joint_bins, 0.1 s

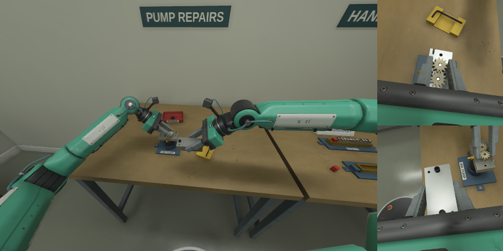R joints 107 52 -102 129 -77 35 -6, 463 -44 984, 14 75 -65, 98 -18 0, 46. L joints 63 31 -52 93 -78 79 -47, 602 39 921, -13 -74 -67, -99 17 0, 26. Torso joints 519. Camera 141 -8 1323, 78 -7 -62, -9 -100 0

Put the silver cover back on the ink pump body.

128 128 128 128 128 128 128 82 128 128 128 128 128 128 128 92 128
